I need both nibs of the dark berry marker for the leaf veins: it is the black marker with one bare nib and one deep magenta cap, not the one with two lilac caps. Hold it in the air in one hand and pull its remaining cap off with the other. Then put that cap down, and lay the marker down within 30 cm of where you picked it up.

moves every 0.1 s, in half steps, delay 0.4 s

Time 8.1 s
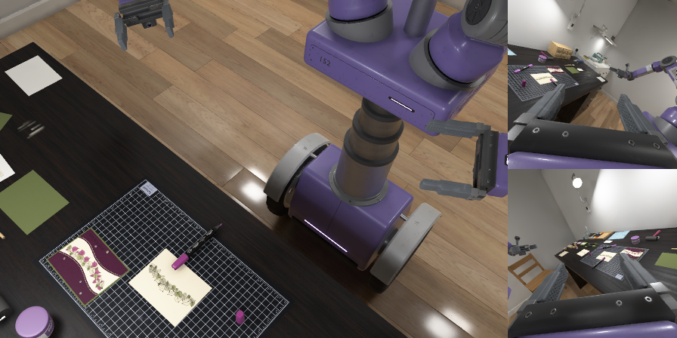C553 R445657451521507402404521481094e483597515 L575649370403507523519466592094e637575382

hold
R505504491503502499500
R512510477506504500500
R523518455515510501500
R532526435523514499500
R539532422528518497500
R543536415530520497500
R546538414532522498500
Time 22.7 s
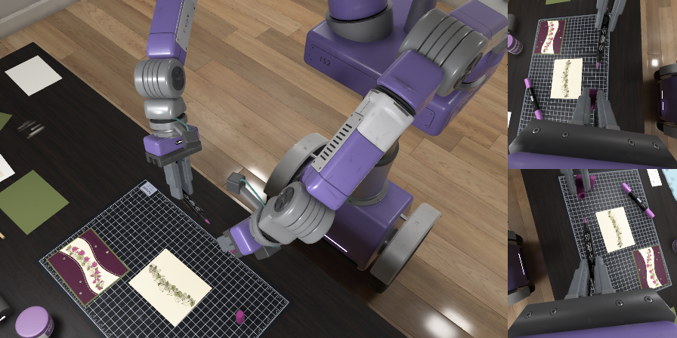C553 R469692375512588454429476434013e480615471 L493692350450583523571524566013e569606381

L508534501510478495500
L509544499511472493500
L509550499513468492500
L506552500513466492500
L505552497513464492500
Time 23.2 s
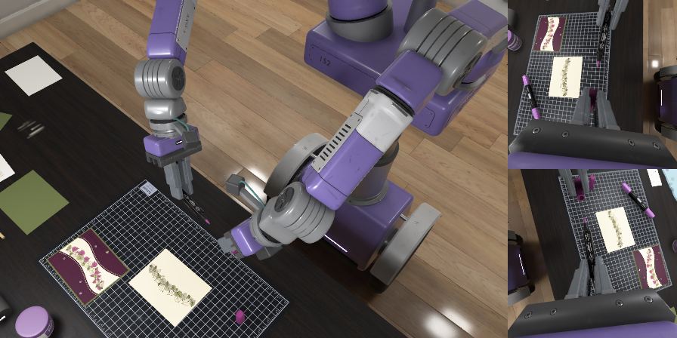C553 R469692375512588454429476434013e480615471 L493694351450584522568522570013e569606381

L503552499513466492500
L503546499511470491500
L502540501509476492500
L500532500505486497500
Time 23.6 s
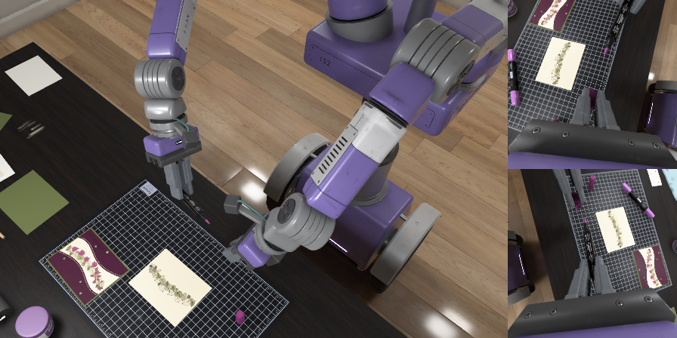C553 R469692375512588454429476434013e480615471 L495704350450585519551511585013e568610381

L500524500502496501533
L501514498
hold
hold
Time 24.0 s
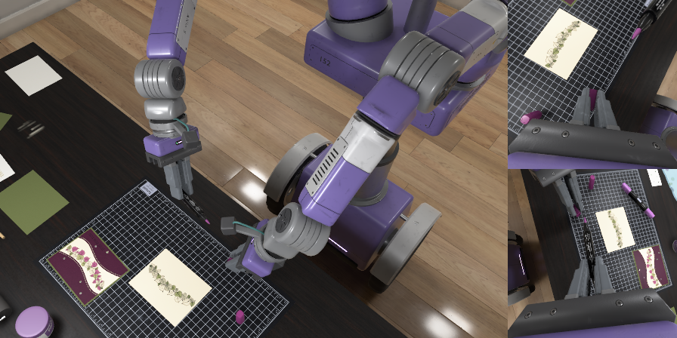C553 R469692375512588454429476434013e480615471 L495714350452586515531501595013e565616382

hold
hold
hold
hold
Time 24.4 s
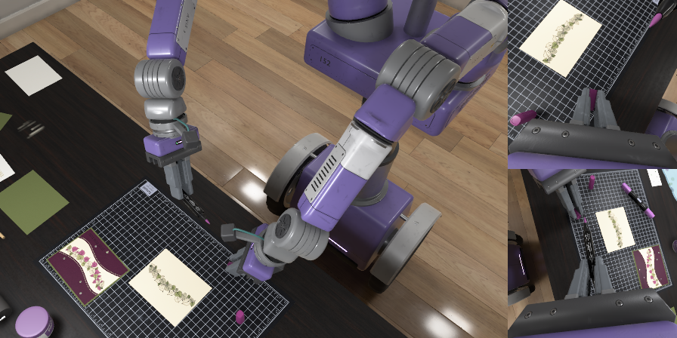C553 R469692375512588454429476434013e480615471 L495718350451586515530500596016e565619381

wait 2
R501508498501504496500 L509484499
R499520496504510495500 L520466496
R499534496505518491500 L535442497
R498544493508524488500 L550428502
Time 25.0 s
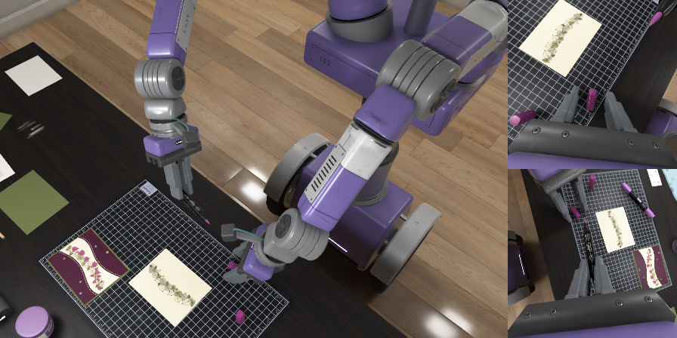C553 R469692375512588454429476434013e480615471 L495718350451586515530500595046e565619381

R497552495509528486500 L558422509
R499556496509530486500 L559428518
R501556498509530486500 L549444518
R499552497508528488500 L534462513e519456513
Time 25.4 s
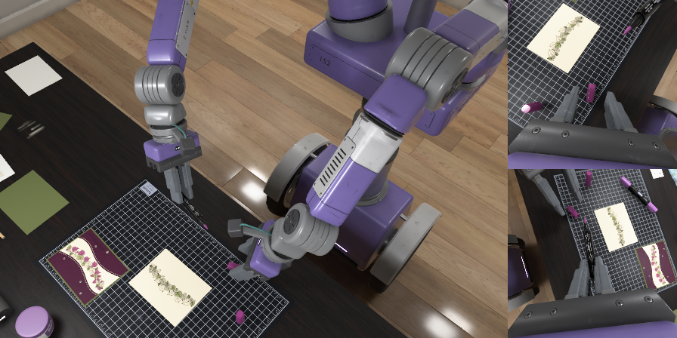C553 R469696375513588455423480439013e480617468 L500711349451586515530500596046e568611380

R498546499506522489500 L516482508
R500538500505516491500
R499530502504510495500
R500520500501504498533
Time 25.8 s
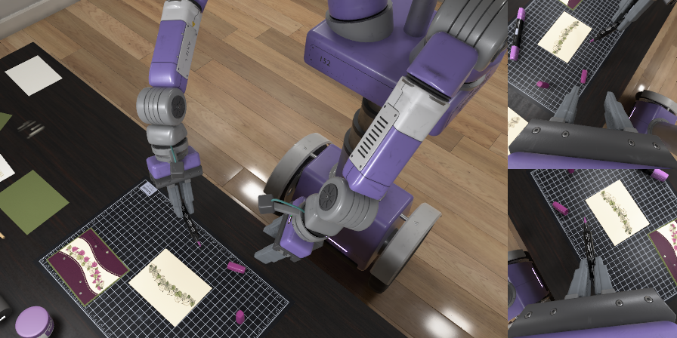C553 R469708374513590458410493456013e481624463 L512696352451586515529501596046e578593381

R500512500
hold
hold
hold
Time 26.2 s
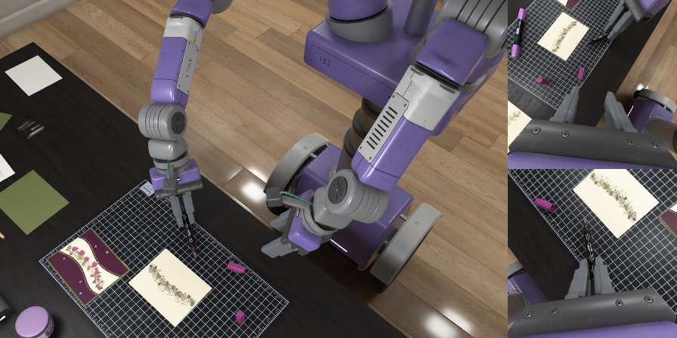C553 R469717374514591460405500468013e483630460 L514694353451586515530500596046e578590383

hold
hold
hold
R497482508
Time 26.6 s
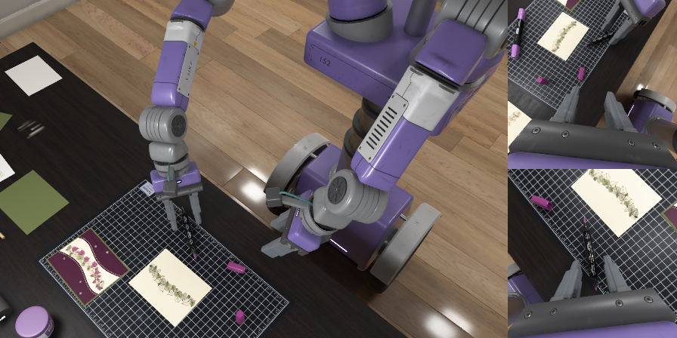C553 R469718374514591460405500468046e483631460 L514694353451586515530500595046e578590383

R496464518e492460516
R497440533
R503426543
R509420556
R516426558
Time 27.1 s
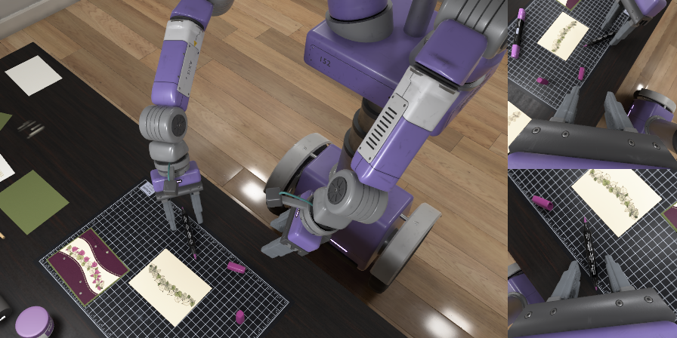C553 R469717374514591460405500468046e482630461 L514694353451586515530500595046e578590383

R516444547
R511464531
R506484515
R503494505
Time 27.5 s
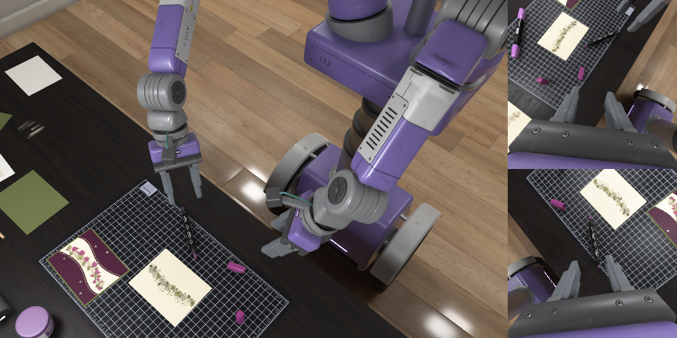C553 R469702383513591460405500468046e480615471 L514694353451586515530500595046e578590382

hold
R500500500
hold
hold
